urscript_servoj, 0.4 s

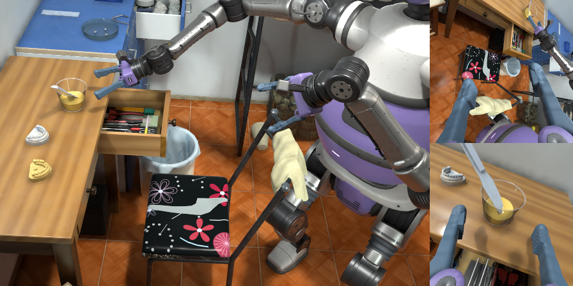R joints 7 73 -26 82 -2 -32 -90, 539 -704 202, 76 -53 -39, -57 -82 0, 100. L joints 73 7 -44 90 -103 87 58, 503 -78 470, 11 -70 -70, -26 -70 66, 80. Torso joints 206. Camera 1267 426 1155, -57 -49 -67, -70 71 8
servoj([0.1297, 1.2793, -0.4475, 1.4366, -0.0370, -0.5646, -1.5712]) # right
rq_move(0) # right
servoj([1.2710, 0.1252, -0.7667, 1.5760, -1.7924, 1.5229, 1.0159]) # left
rq_move(50) # left
set_torso([0.206])

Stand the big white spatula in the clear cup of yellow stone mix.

servoj([-0.1389, 1.5406, -0.3809, 1.6881, -0.0786, -0.6810, -1.2441]) # right
servoj([1.2720, 0.1241, -0.7675, 1.5755, -1.7934, 1.5230, 1.0169]) # left
